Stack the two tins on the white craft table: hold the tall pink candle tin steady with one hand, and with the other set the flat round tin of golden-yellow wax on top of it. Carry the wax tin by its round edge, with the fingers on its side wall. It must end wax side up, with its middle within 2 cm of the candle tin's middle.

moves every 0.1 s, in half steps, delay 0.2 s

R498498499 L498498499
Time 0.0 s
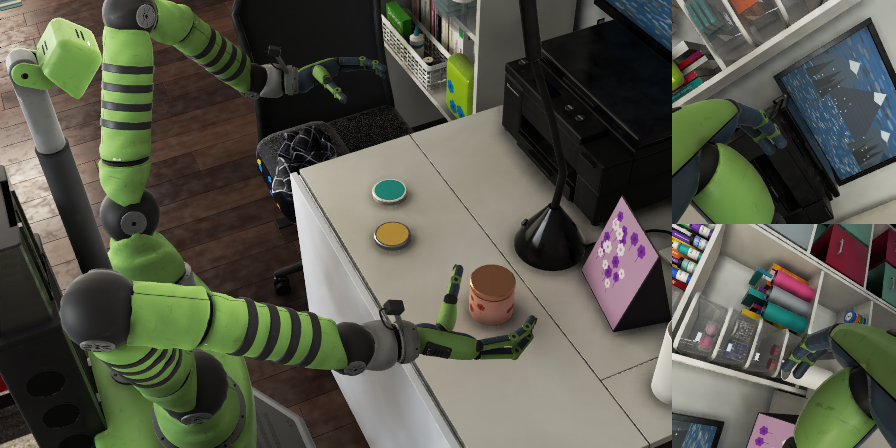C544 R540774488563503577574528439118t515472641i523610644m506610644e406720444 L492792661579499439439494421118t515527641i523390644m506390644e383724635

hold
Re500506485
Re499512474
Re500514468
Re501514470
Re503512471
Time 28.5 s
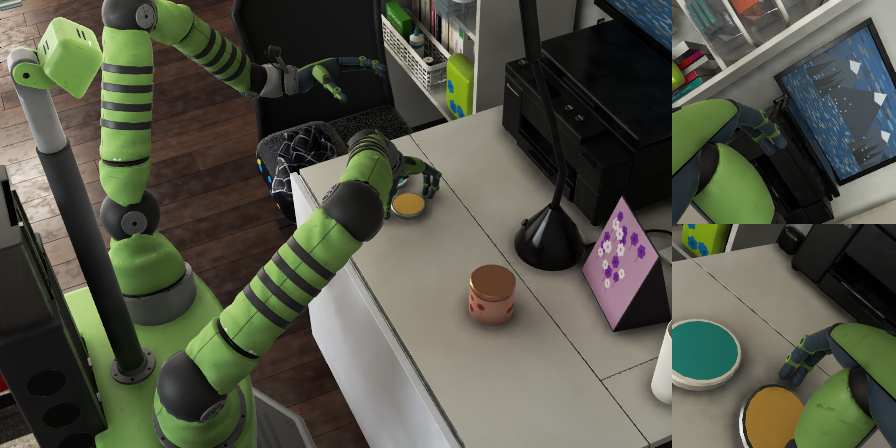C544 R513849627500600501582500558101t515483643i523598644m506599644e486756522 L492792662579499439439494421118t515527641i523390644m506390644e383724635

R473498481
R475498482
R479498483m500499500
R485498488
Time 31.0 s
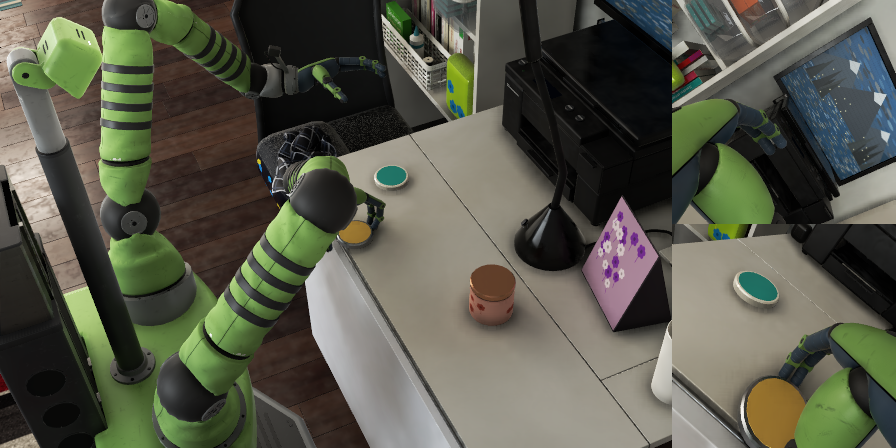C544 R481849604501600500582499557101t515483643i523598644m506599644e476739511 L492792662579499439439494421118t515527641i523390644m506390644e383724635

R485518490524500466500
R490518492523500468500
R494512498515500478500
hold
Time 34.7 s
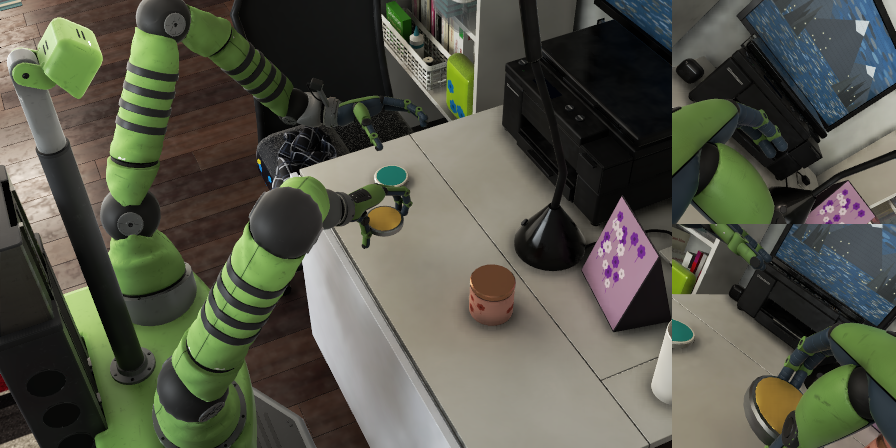C544 R501826585530593522575463554087t515491645i523591644m506593644e464725486 L512803629564511424424498435114t515524642i523395644m506395644e399727633

R596460424 L559542403513522505500
R597464422t500511502 L559544403513522505500
R597472422501498498500 L558546402512520507500
R598478420 L555546403512520507500
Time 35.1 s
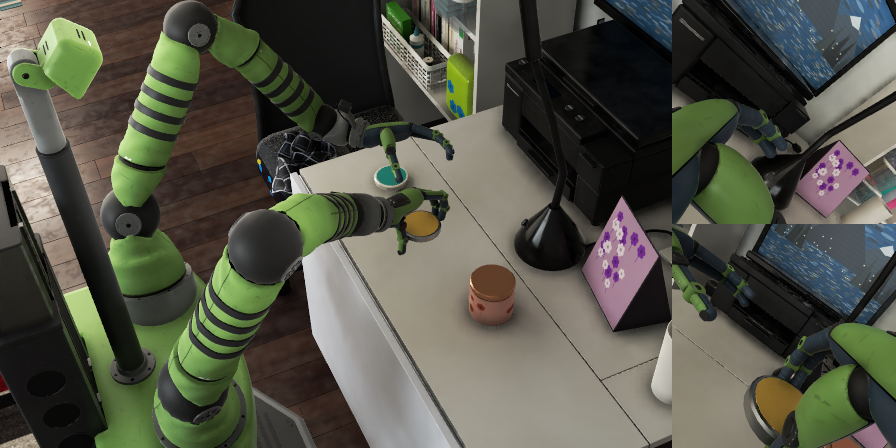C544 R519819572530593522575463555087t515491645i523591644m506593644e457722471 L523811610552519417415500447114t515524642i523395644m506395644e412731629

R597488422 L553548403511520504500e573530462
R594498425 L552550405511520504500
R580512437 L548552405511518504500
R565524450500500500500 L543552412509516504500
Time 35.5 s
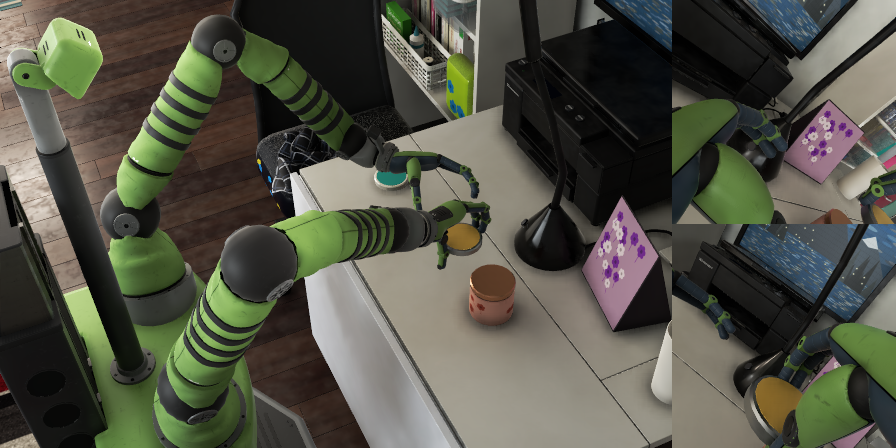C544 R535816559530593522574462556088t514490644i523591644m506593644e456723464 L532820594541527413409500458114t515524642i523395644m506395644e425736624

R540532470 L534548423507512503500
R519530484 L527542437506508502500
R504518495 L516530455
L508522469
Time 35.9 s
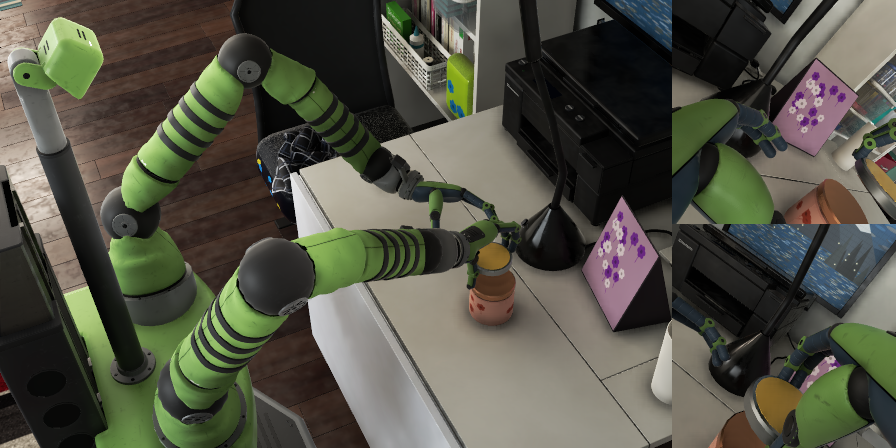C544 R548821549530593522574463556088t514490644i523592644m506593644e461726460 L541831576529533410405500469114t515524642i523395644m506395644e437743617

L502510484
L500504494500500500500
hold
Rt502511503
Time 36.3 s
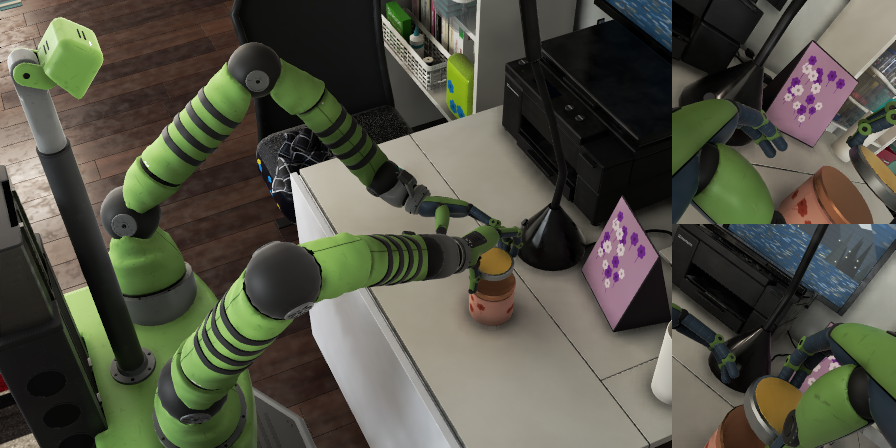C544 R549822548530593522574463556088t514490644i523592644m506593644e463727460 L542835571529534411405500470114t515524642i523395644m506395644e441746614

hold
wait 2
R497498501 L497496501
R497498503 L497494501
hold
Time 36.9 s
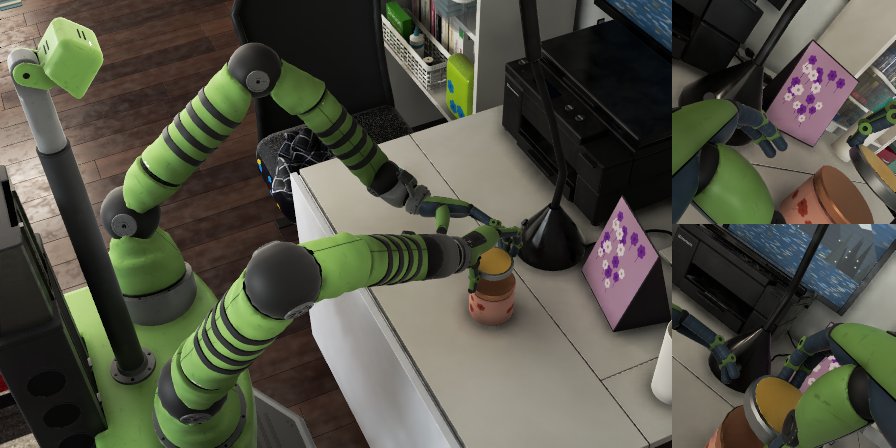C544 R549822548530593522574463556087t515490644i523591644m506593644e463727460 L543835571528534410405500470114t515524642i523395644m506395644e442746614

hold
hold
L501504486
L507510471
L513518449
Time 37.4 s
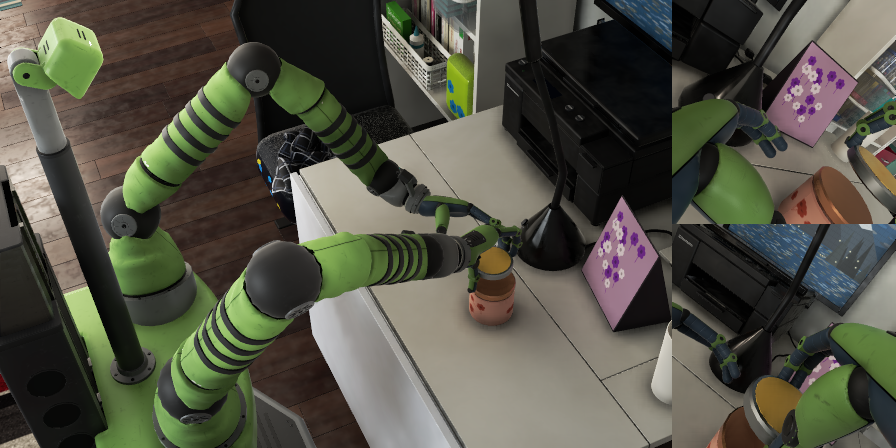C544 R549822549530593522574463556087t515490644i523591644m506593644e463727460 L542835571528534411405500470114t515524642i523395644m506395644e441746614

L517524440
L517526434
Rt500511503i500488500 L517524436
L516520444
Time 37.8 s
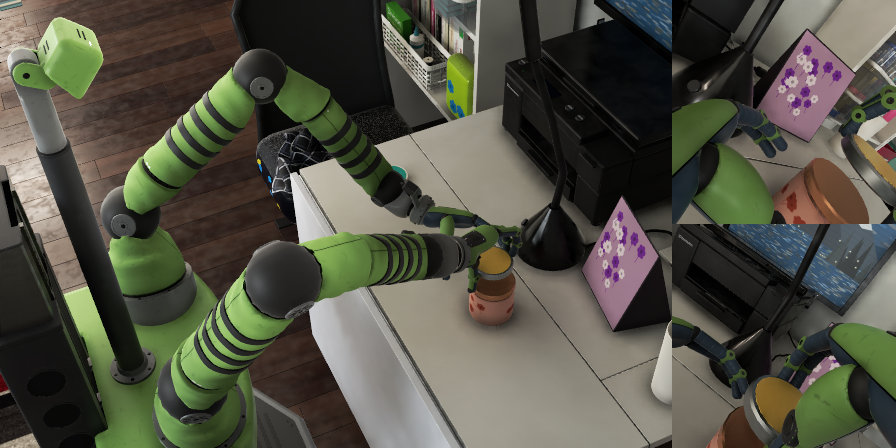C544 R549822549530593522574463556087t515490644i523591644m506593644e463727460 L545838563528534410405500470114t515524642i523395644m506395644e445748610

L512516453t500497500i500502500m500503500
L509512465t500495500i500505500m500505500
L506508472t500494500m500505500
L505504483t500494500i500505500m500505500
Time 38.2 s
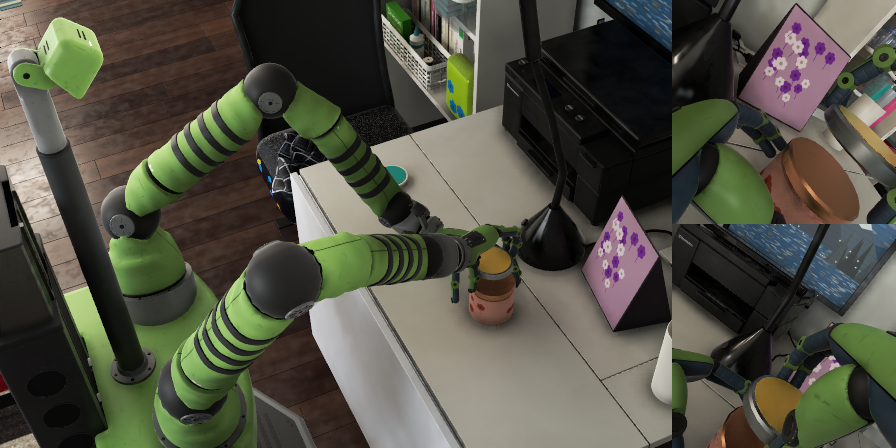C544 R549822549530593522574463556087t515491644i524592644m506593644e463727460 L548842552528534410405500470113t515523643i523395644m506395644e449752603

Lt500496503i500505500m500505500
Lt500494500i500505500m500505500
Lt500494499i500505500m500505500
Lt500494498i500505500m500505500
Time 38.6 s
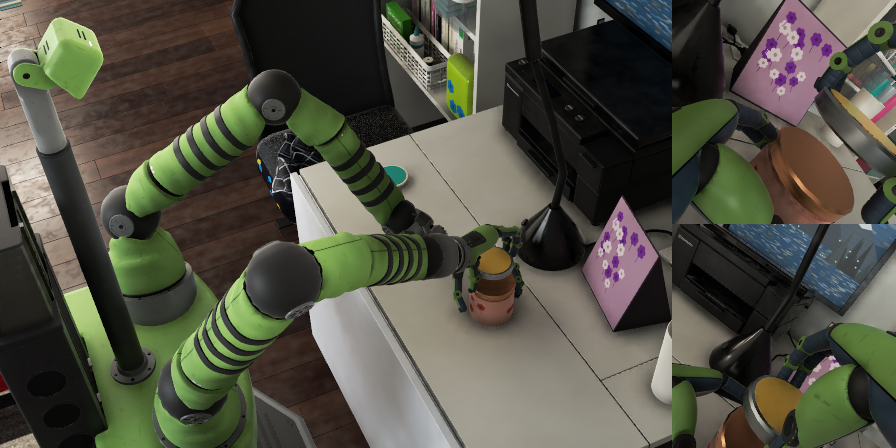C544 R549822549530593522574463556087t515491644i524592644m506593644e463727460 L549844549528534410405500470099t515516644i523401644m506402644e451753601

Lt500499499i500505500m501500500
Li500505500m500498500
Li501500500
Lt500495502i500502500m500501500
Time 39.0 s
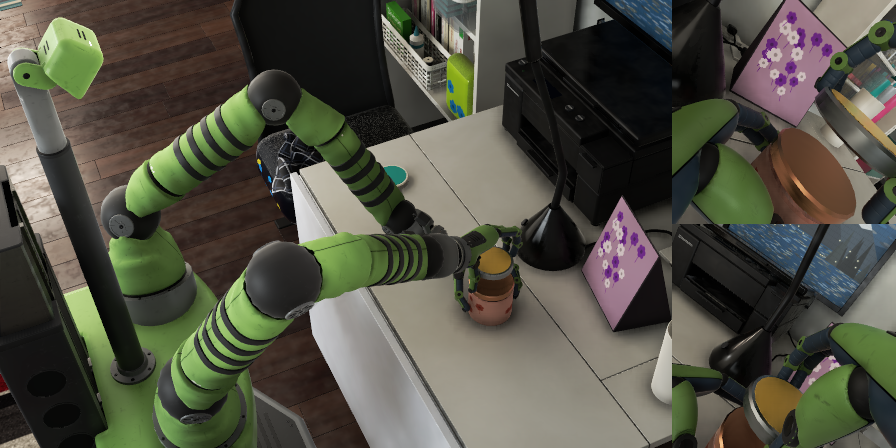C544 R549822549530593522574463556087t515491644i524592644m506593644e463727460 L549844549528534410405500470089t515511645i523407644m506406644e451753601

Lt501489506i499508500m500505500
Lt501485507i499513500m500508500
Lt500486503i499514499m500508499
Lm500506499
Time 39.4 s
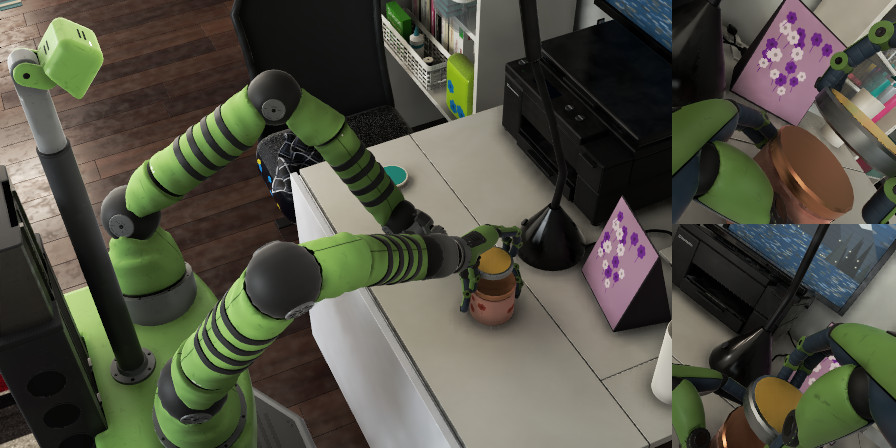C544 R549822549530593522574463556087t515491644i524592644m506593644e463727460 L549844549528534410405500470095t515514644i524404644m506403644e451753601

Rt501509502i498487499 Lt500491500i499511499m500506499
Li499510500m500505500
Lt501484502i499510500m500504500
hold
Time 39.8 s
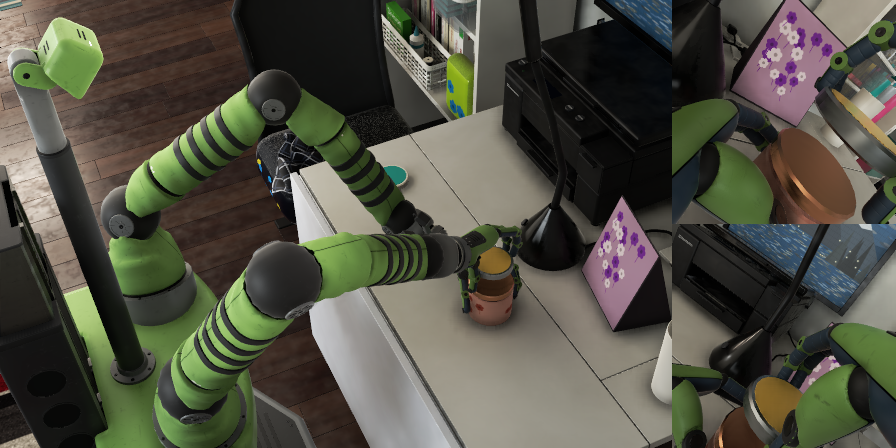C544 R549822549530593522574463556087t515491644i524592644m506593644e463727460 L549844549528534410405500470086t515510647i523409644m506408643e451753601

R496500500
R494516498500498500500e517514489
R493532495 Lt501485503m500509499
R494542493
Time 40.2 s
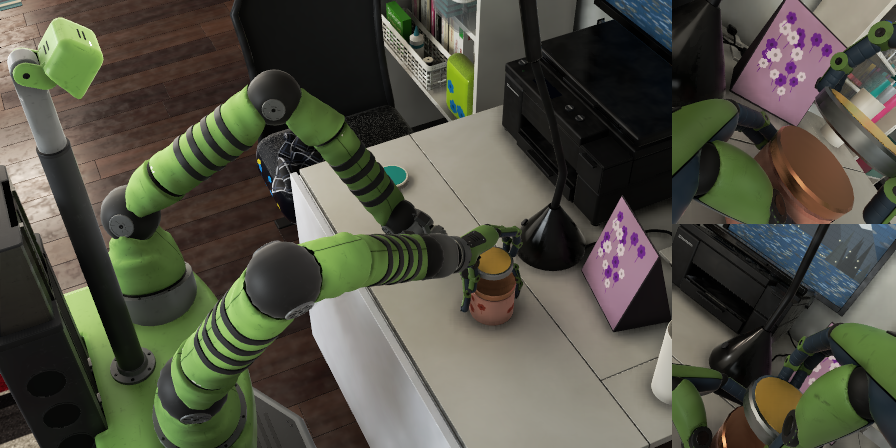C544 R549822549530593522574463556088t515490644i523592644m506593644e463727460 L549844549528534411405500470093t514513644i523406644m506404644e451753601

R495536496
R496528499
R497520501
R497512501
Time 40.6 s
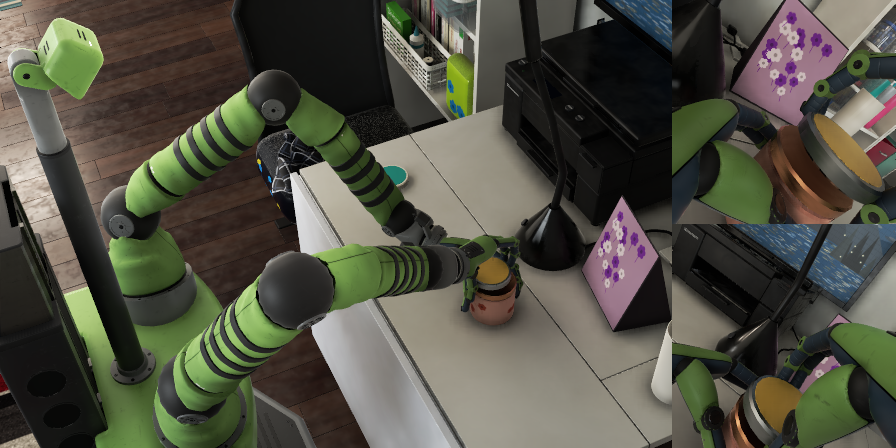C544 R548829548530593522574463557088t515490644i523592644m506593644e468731458 L549844549528534411405500470093t514512644i523405644m506404644e450753601

hold
hold
Rt500507502i499491500m500499500 Lt502484504
Rt500502501i500497500
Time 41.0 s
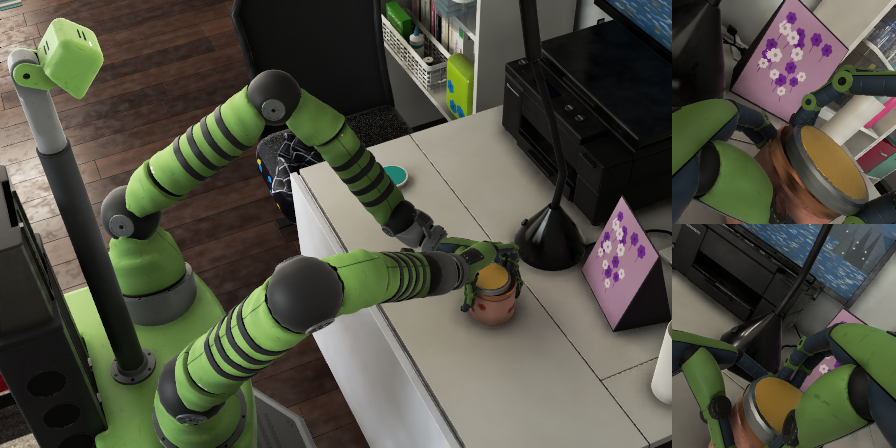C544 R548832548530593523574463556088t515490644i523592644m506593644e470732458 L549844549528534411405500470092t515512644i523405644m506404644e451753601

Rt500499502i500501500m500501500
Rt500498501i500501500
Rt501502501i500502500m500502500
Rt500496498i500503500m500503500
Rt500494499i500507500m500507500
Rt500492498
Rt500494499
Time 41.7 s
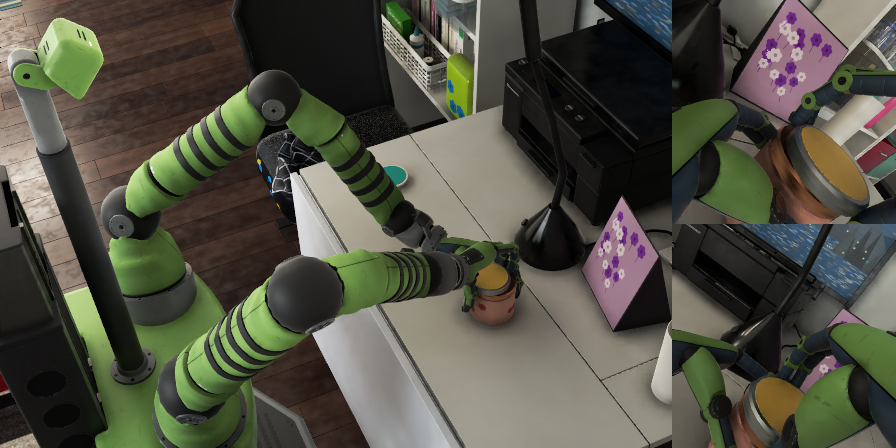C544 R548832548530593523574463557091t515489645i523594644m506595644e470732458 L549844549529534411405500470092t515511645i523405644m506404644e451753601

Rt500496499i500502500
hold
hold
Rt500500499
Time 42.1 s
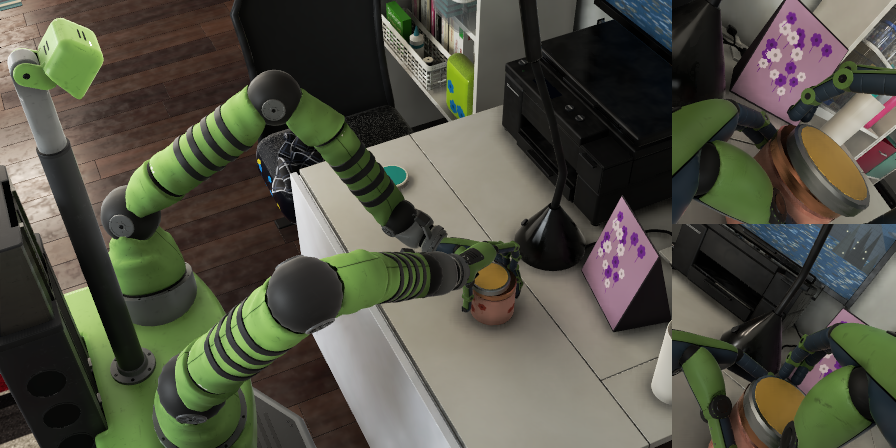C544 R548832548530593523574463556105t515481644i523600644m506601644e470732458 L549844549529534411405500470092t515511645i523405644m506404644e451753601

hold
R498496499 Lt501489503i499511500m500507500
R496480499 Lt500496501i500504500m500502500
R494460498 Lt500501501i500499500m500499500
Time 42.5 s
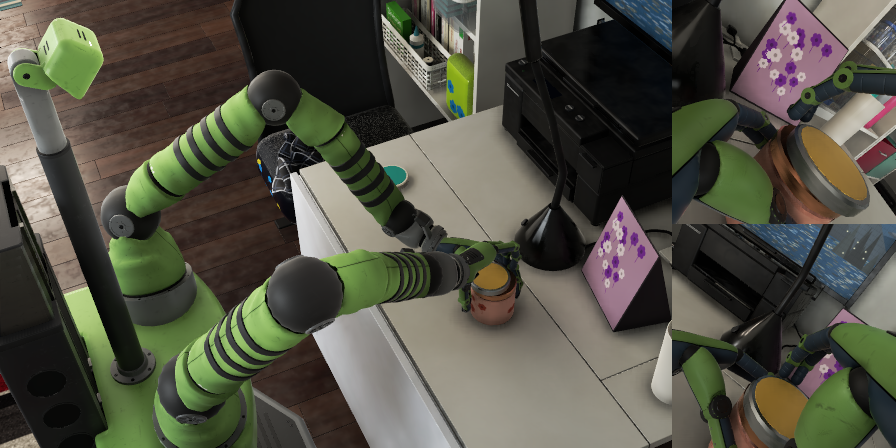C544 R548832548530593523574463557105t515481643i524601644m506601644e470732458 L549844549529534411405500470091t515511645i523405644m506404644e451753601

R488434493 Lt500498500i500499500m500499500
R479418488 Lt501499499i500498500m500498500
R465406475 Lt500503498i500498500m500498500
R451404466 Lt501505500i500495500m500495500
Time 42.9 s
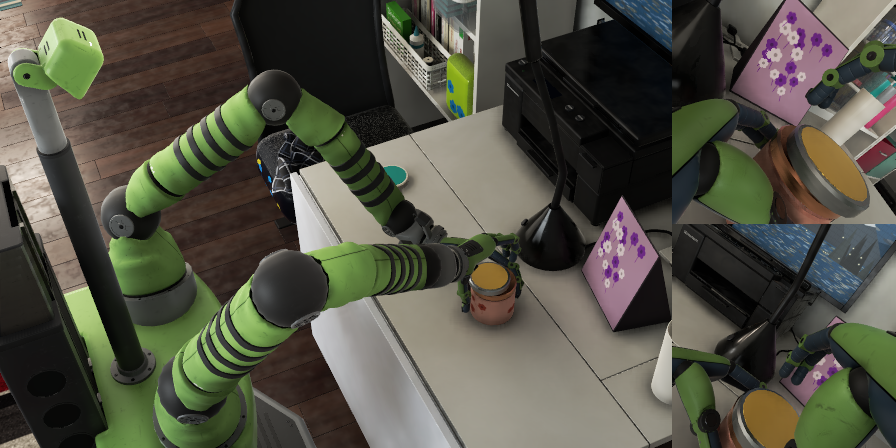C544 R547825547530593523574463557105t515481643i524601644m506601644e465729458 L549844549528534410405500470095t515512645i523403644m506402644e451753601

R437412452 Lt500512498i500490500m500490500
R429424446 L497498503t500512497i500492500m500493500
R430442449 L492492514t500508497i500496500m500497500
R438458454 L488486530i500501500
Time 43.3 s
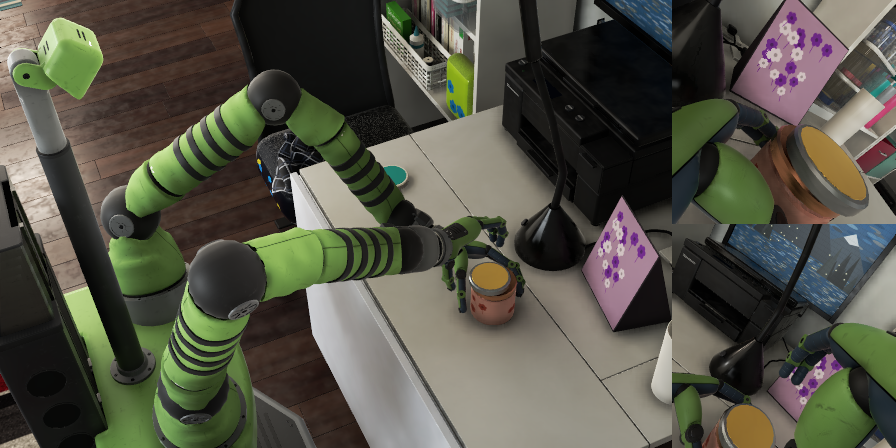C544 R538808540530593523573462556105t515481643i524601644m506601644e446721455 L549844549528534410405500470111t515520643i523394644m506394644e450753601

R454474465 L484478547
R467486474 L480470561
R482492486 L475460574
L472452583
